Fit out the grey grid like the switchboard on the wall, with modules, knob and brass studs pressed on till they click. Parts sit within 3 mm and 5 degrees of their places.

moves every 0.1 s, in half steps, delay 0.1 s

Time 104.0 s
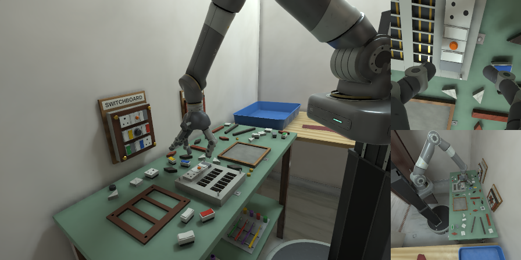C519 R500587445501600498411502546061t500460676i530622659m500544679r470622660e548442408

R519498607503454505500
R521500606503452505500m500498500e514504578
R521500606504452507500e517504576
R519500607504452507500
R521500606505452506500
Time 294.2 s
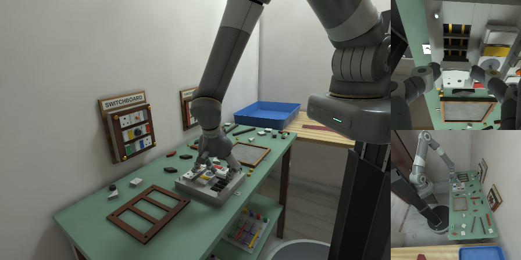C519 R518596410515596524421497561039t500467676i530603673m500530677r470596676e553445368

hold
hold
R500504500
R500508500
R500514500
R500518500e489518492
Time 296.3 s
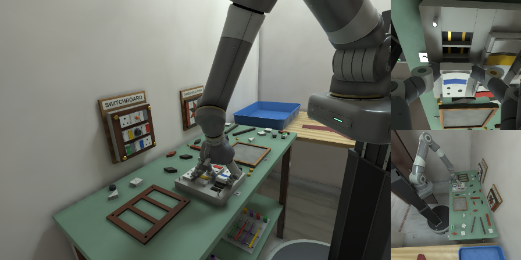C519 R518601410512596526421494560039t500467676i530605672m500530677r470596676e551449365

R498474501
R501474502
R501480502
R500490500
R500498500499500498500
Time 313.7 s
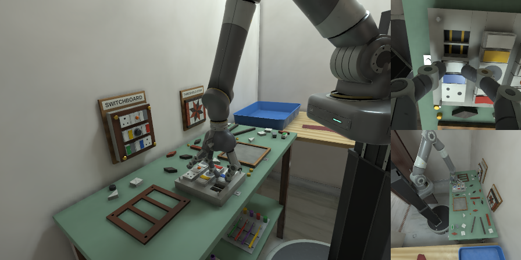C519 R518598410501600499421501561023t500473680i530624657m500519678r470625657e552437396

R501504502t500503496m500510502
R503498501t500493497m500520502
R502486504t500485498m500529501
R503468505t500486499m500520500
R511454513500504500500m500504498
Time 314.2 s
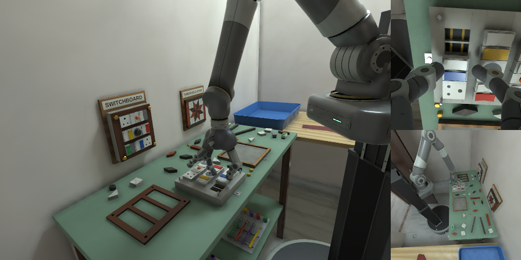C519 R519594411501600499421501561054t500465677i530624657m500542679r470625657e555435396

R527456533500510500500m500495499
R544466558501516497500m500494499
R557480579501520497500
R566492588502524499500m500498500
R570498593502524499500
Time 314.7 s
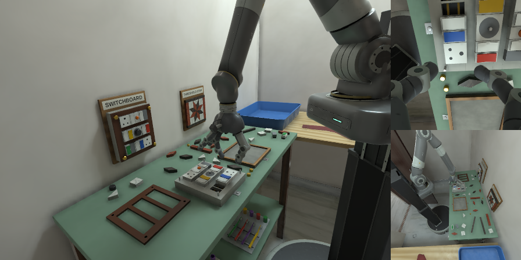C519 R532586428501600500432501573053t500461676i530624657m500537678r470625657e564427404

R570500593502524499500
R570500593502526499500
R572500592502526499500
R570500593502524499500
R570502593502524499500
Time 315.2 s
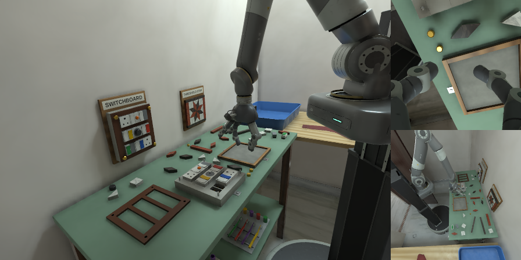C519 R551586454501600500451500587052t500461676i530624657m500537678r470625657e570426421

R570502593502524499500
R570500593503524501500
R570500593504526500500
R570500593504526498500
R570500593502524499500
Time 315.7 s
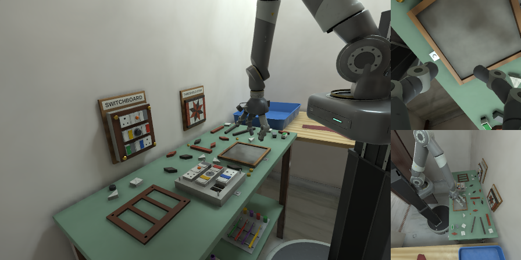C519 R571586479501600502474499596052t500461676i530624657m500537678r470625657e577427438

R570500593502524499500
R572500592503526501500
R570500593503526501500
R570500593502524499500
R570500593502524499500
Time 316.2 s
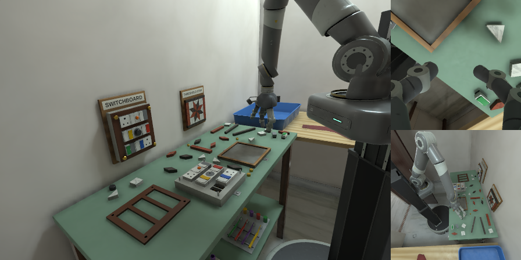C519 R591586505501600502497498600052t500461676i530625657m500537678r470625657e583433453

R569500591503524501500
R567502587503524501500
R561506579504522500500
R550516565504518500500
R531528540503512501500
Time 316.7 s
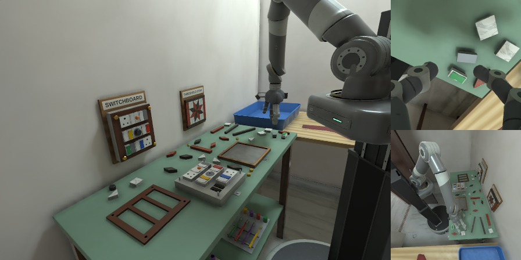C519 R608588528501600503519496598052t500461676i530625657m500537678r470625657e588442467

R515534522
R504528509502502499500
R501518502
R499508498
hold
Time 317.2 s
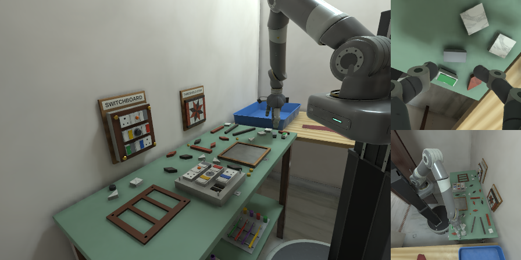C519 R610594531501600504521496598052t500461676i530625657m500537678r470625657e589447472

hold
R499506498
R499514498
R500528500500502500500
R500538500
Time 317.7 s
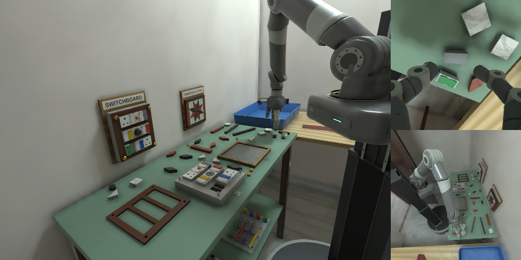C519 R610598531501600504522496597052t500461676i530625657m500537678r470625657e589449474

R502544499e500530522
R501540502501502502500e500528522
R498530501e503520516
R500518500
R502508499
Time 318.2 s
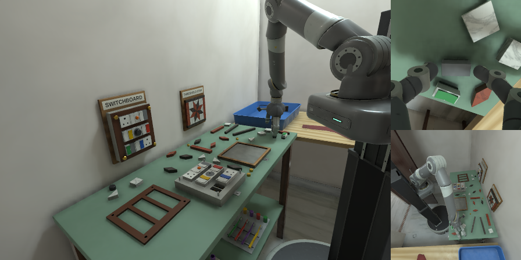C519 R610607531501600504523496597052t500461676i530625657m500537678r470625657e590455479

hold
hold
R500500500t500505500m500496500
R501502502t500506500m500495500
Rm500495500
R500502500t500506500m500495500
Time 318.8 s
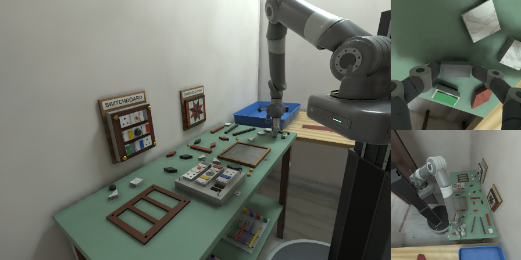C519 R610608531501600504523496597044t500466676i530625657m500533678r470625657e590455479

R499502498t500501500m500499500
Rt500505498i500499501m500493498r500498501
R500496500t500509497i500495504m500485496r500494505
R500486500t500513496i500493506m500479494r500493506
R501466497i500493506m500480494r500492506
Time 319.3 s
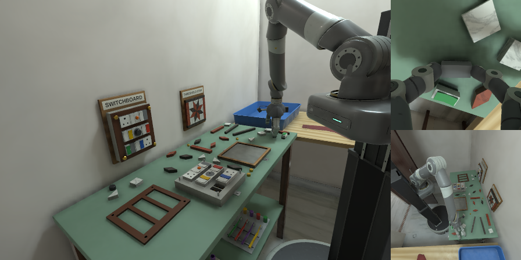C519 R610607531501600504523496597040t500468676i530620661m500531678r470620661e590454478

R500450496t500513497i500492506m500480494r500492506
R497432495499498498500i500492506r500492506
R488424486499496498500i500492506r500492505
R466434459500488500500i500492505r500492505
R447454428498480501500i500493505r500492505
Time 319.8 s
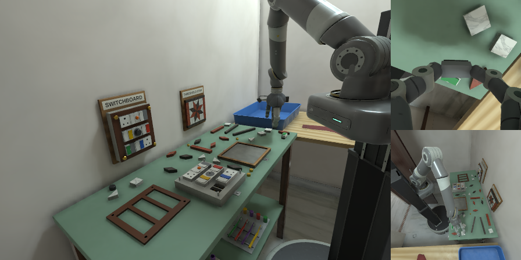C519 R607589526500600505519495598039t500468676i530610669m500531678r470608669e588441466

R434476412497478499500i500496502r500492505
R429494406497476499500i500496502r500492505
R427500406497476499500i500501499r500493503
R429500406498476501500
R429500406498476501500
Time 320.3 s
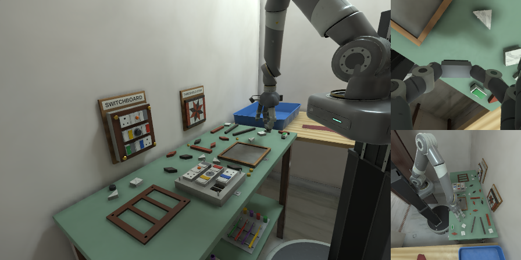C519 R588586501500600504496496600039t500468676i530602674m500531678r470597675e583431450

R430500407498476501500i500506496r500497501
R427500406498474501500
R429500406500474500500
R431500405500476500500
R429500406498476501500
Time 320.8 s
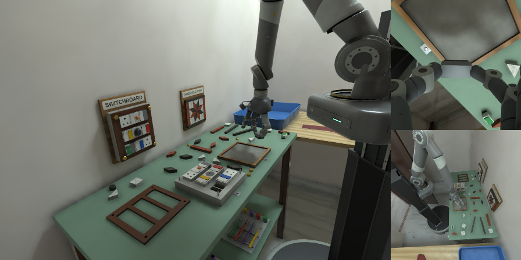C519 R568586475499600504472496596039t500468676i530603673m500531678r470594676e578426435

R430500407497476499500
R430500407498476501500
R430500407498476501500
R430498407498476501500
R427500406498476501500
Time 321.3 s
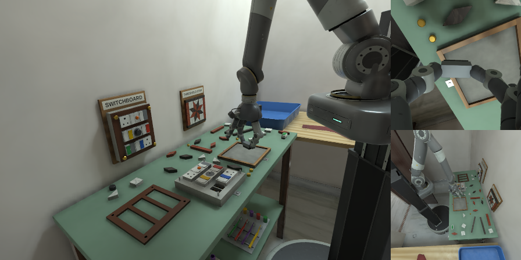C519 R548586449498600503450497587039t500468676i530603673m500531678r470594676e570425418

R429500406500476500500
R430500407500474500500
R430498407499476503500
R430500407499476503500
R431502409498476501500
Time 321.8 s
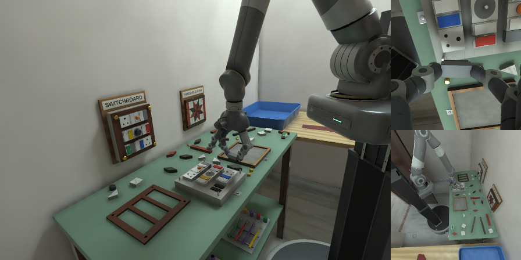C519 R529586423497600503431496573039t500468676i530603673m500531678r470594676e565427399

R437504417498478501500
R448510430498482501500
R463522451501486502500
R477532471501492502500
R489528487
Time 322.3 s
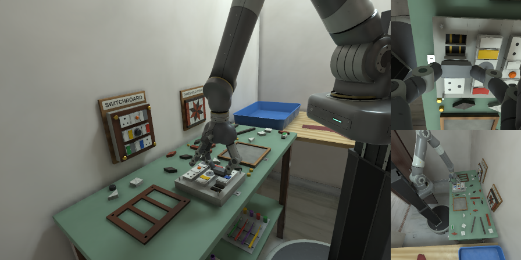C519 R516591406497600503421496561039t500468676i530603673m500531678r470594676e558433389

R497518499498500501500
R503508501
hold
hold
R500502500
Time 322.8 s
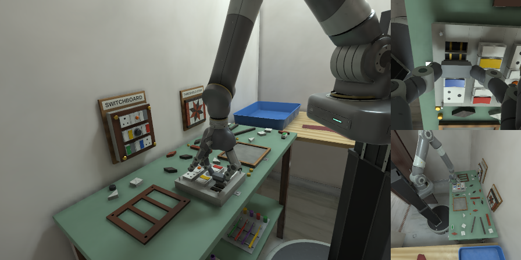C519 R516594406497600502421496561039t500468676i530603673m500531678r470594676e556435390

R500506500
R500512500
R502516499502500499500
R502522499
R500524500
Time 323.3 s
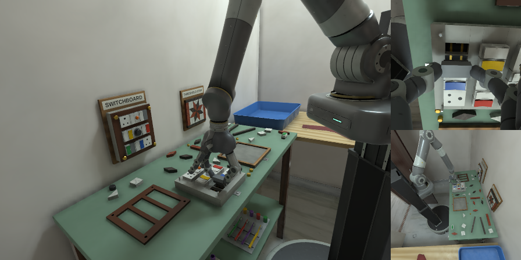C519 R516598405497600503421496561039t500468676i530603673m500531678r470594676e553437390

R498522501
R500518500
R500512500
R500512500
hold
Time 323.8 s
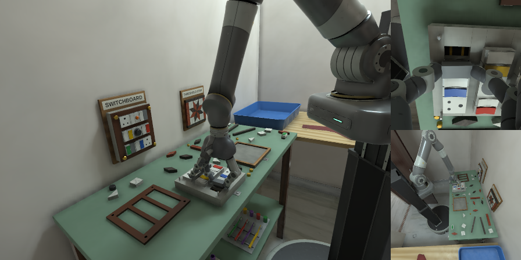C519 R516601406497600503421496561039t500469675i530603673m500531678r470594676e551440391

hold
R500508500501502502500
R500508500501504502500
R500508500500504500500
R498510501
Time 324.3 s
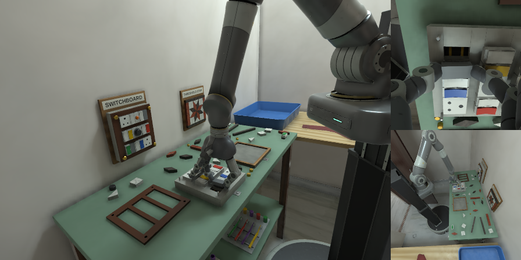C519 R516601406497600503422496563039t500469675i530603673m500531678r470594676e551440391

R500512500
R500514500
hold
hold
R500506500
R500498500
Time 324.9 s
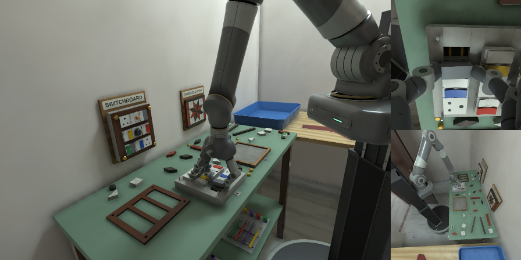C519 R516601406496600503422495563039t500469675i530603673m500531678r470594676e551440391

R500494500504502503500
R501492497508504507500
hold
hold
hold
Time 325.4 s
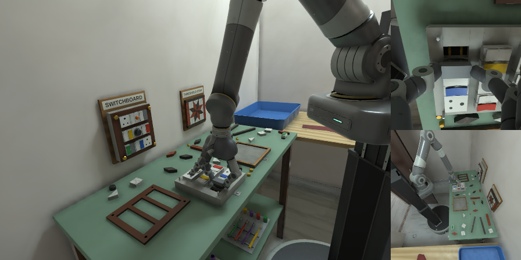C519 R516600405494600506424491564040t500468676i530603673m500531678r470594676e553439387

hold
R500498500500496500500
R501500502500494500500
R499502503500496500500
R498504501
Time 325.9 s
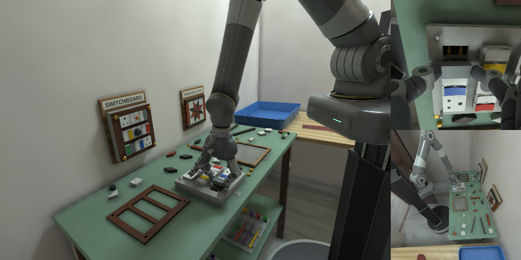C519 R516600406493600506422491562040t500468676i530603673m500531678r470594676e552439388

R500504500
R502506499
R500508500
R500510500
hold
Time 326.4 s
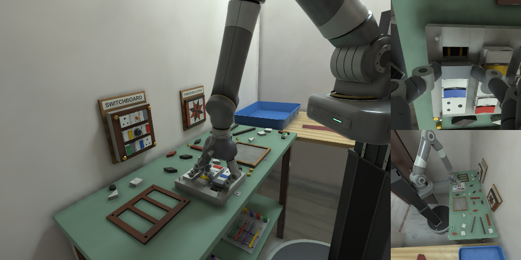C519 R515601406493600506422491562039t500468676i530603673m500531677r470594676e551440388

hold
R500504500t500510497i500504498m500485496
R500502500t500503499i500501499m500495499
Rt500499500i500501500m500501500
R502502499t500498500i500499501m500502500
R502500499t500497500m500504500
